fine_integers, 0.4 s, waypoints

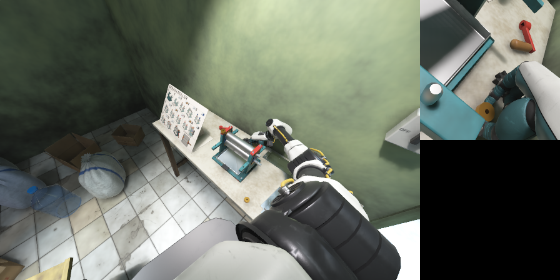R 384 -616 18, -1 0 -100, 95 32 -1, 11, tips 15 28 124, 15 64 126, 6 44 63, -10 41 57, -22 41 51. Base. Head -34 47. Camera 57 -52 720, 56 -38 -73, -56 -83 0
38370,-61618,1774,-18347,-25456,62,1108,1500,2811,12424,1539,6417,12560,641,4422,6306,-965,4116,5666,-2157,4126,5131,0,0,0,-5941,8201

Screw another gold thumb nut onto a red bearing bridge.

38473,-61652,3177,-18341,-25467,55,0,1576,3988,12087,1707,5273,12182,639,4501,6238,-1013,4362,5531,-2119,4112,5113,-7,3,2,-5915,8191
